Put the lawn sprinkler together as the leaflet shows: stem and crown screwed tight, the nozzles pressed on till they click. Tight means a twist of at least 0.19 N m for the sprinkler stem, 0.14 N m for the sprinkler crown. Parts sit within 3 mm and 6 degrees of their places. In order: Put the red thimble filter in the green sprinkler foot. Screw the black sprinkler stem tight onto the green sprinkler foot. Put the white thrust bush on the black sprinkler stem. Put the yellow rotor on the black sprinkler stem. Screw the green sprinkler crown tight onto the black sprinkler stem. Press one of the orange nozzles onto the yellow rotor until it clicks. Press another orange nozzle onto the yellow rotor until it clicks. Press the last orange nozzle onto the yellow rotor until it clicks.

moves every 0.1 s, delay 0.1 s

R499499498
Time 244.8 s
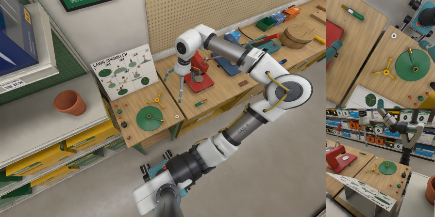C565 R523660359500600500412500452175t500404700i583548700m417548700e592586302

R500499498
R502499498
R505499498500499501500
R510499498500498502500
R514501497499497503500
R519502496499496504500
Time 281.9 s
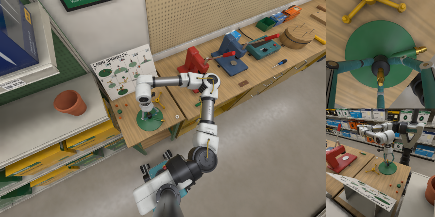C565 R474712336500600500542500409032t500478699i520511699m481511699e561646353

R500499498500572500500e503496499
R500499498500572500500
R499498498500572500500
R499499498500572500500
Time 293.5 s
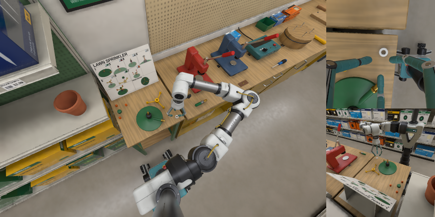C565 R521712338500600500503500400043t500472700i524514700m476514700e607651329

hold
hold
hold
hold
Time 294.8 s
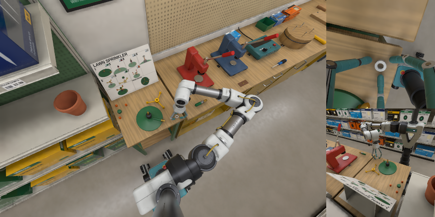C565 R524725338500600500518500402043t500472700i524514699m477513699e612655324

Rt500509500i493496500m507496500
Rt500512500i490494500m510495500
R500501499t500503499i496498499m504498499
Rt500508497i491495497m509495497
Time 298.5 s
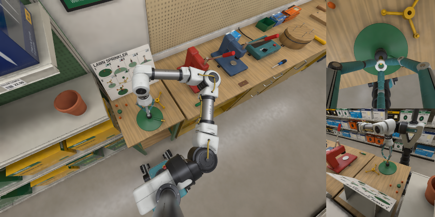C565 R474695336500600500596500472021t500483699i516508699m486509699e559640353

R500523499
R500523499
R500522498
R499519499
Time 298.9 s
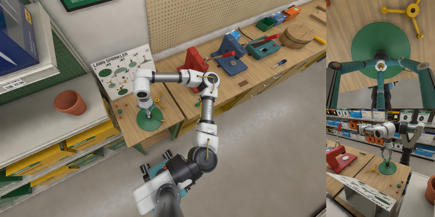C565 R474702336500600500596500472021t500483699i515509699m486508699e559644353

R500515498t500505498i493495497m507496497
Rt500502499i498498499m502499499
Rt500499500i501500500m499500500
Rt500499500i501501500m499501500
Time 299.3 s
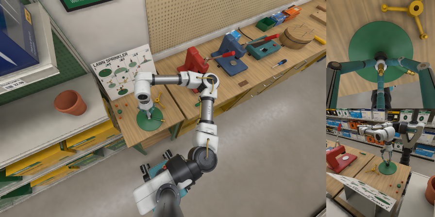C565 R474706335500600500596500472022t500483699i516509699m485509699e559646353

R499500499t500498500i501501500m499501500
Rt500498500i502501500m498501500
Rt500495500i505503500m495503500
Rt500494500m494503500
Ri503502500
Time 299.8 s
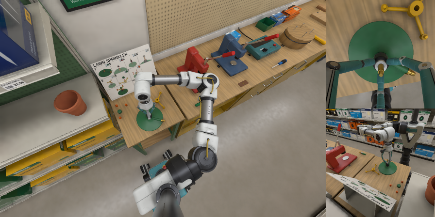C565 R474707336500600500596500472030t500479699i519511699m482511699e560647353

hold
Ri501500500
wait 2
R501490503501485500500t500498500i501501500m499501500
R504483509501471500500t500497500i502501500m498501500
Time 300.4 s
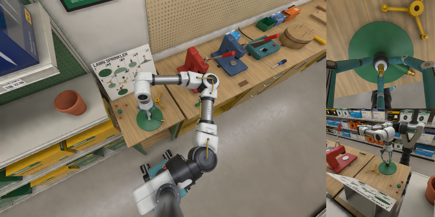C565 R474707336500600500596500472038t500474699i522513699m478513699e560647353

R509483522500460500500
R514490535500455500500t500498500i502501500m498501500
R517499545500454500500
R519505550500453500500t500498500i502501500m498501500
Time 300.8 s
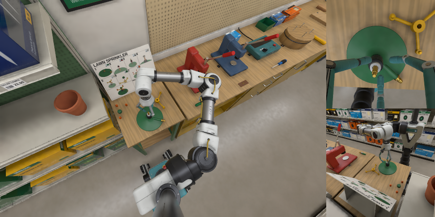C565 R476703341500600500600500506044t500471699i524514699m476514699e562646353

R519510550500453500500e521508495
R519513549501452500500t500498500i502501500m498501500e519508495
R518518548501452500500e518508495
R517521545501452500500
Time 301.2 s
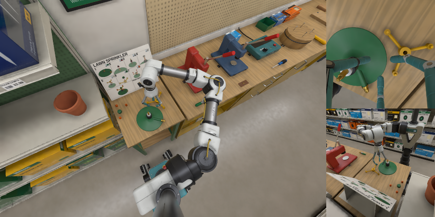C565 R482705357500600499584500554048t500469699i526515699m474515699e569649351

R514524537501453500500
R510525526501455500500
R506519515501467500500
R503510506501480500500
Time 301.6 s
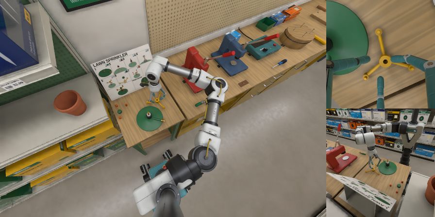C565 R487712369500600499548500588050t500468699i527516699m473515699e572652350

hold
hold
hold
hold
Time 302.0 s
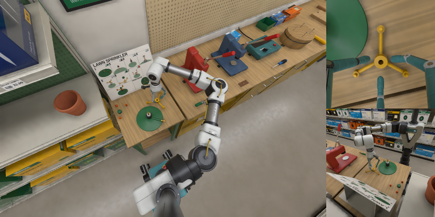C565 R487715371500600500532500595050t500468699i527516699m473515699e573653350

R499508499
R499517499
R500523499
R500522499
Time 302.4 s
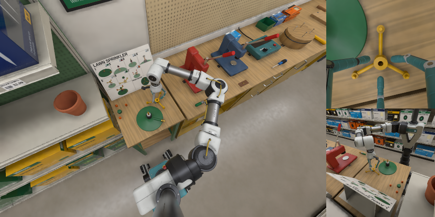C565 R487718372500600500532500595050t500468699i527516699m473515699e573654350

R500515499
hold
hold
R499500498t500502500i498499500m502499500
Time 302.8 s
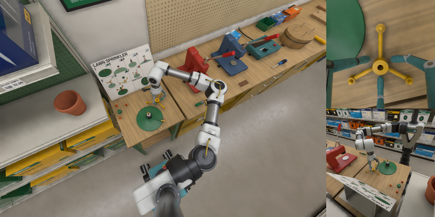C565 R488723372500600500532500595050t500468699i527516699m473515699e573656349

Rt500508500i493496500m507496500
Rt500511500i490494500m510494500
Rt500501500i498499500m502499500
Rt500506499i492495498m508496498
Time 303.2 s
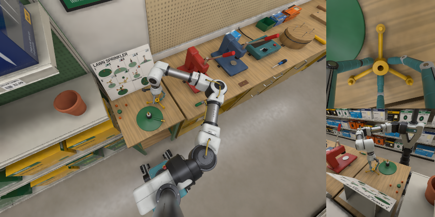C565 R487723371500600500532500595032t500477699i519511699m481511699e573656349

Rt500504500i497498500m500500501
Rt500504499i494497499m505497499
Rt500508497i488493496m512493496
R500498499t500512496i483490493m518490493
R500494499i484490494m516491494
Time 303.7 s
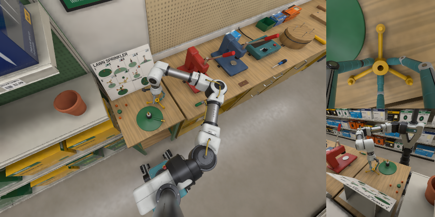C565 R487723371500600500532500595029t500479699i518511699m482510699e573656349

R500488499
R500480499
R500475498
R499478498
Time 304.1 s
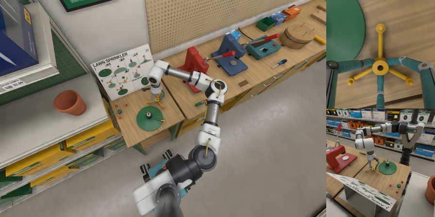C565 R488721371500600500532500595028t500479698i517510699m483510699e573656349

hold
hold
hold
hold
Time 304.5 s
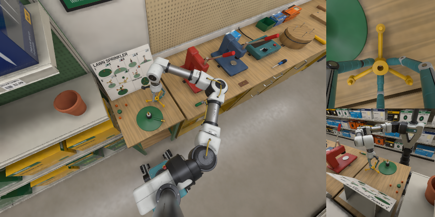C565 R487716371500600500532500595028t500479698i517510699m483510699e573654350

R498481494500499500500
R496464488500498500500
R491449476e494478501
R487444463500497500500
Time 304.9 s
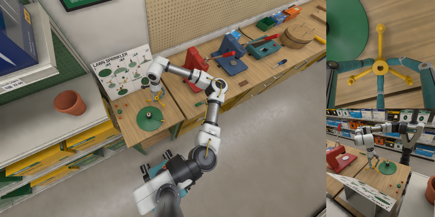C565 R487712370500600500531500595028t500479698i517510699m483510699e572652349

R482446452
R479451444500497499500e481473503
R477459438500497499500e480470502
R477469435500497499500e477473502
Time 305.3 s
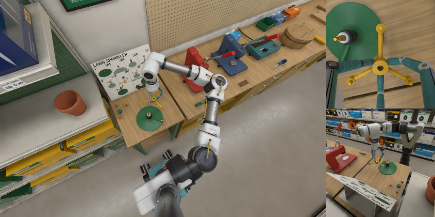C565 R482696358500600500529500596028t500479698i517510699m483510699e568645351

R479487440499497500500e480483502
R483502450499497500500t500511497m516493495e482496503
R489509467e491501502
R494507481e495503502
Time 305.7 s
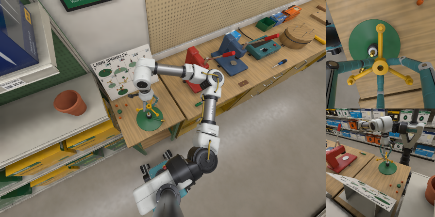C565 R476690340500600501526499597028t500479698i517510699m483510699e561637352

hold
hold
hold
hold
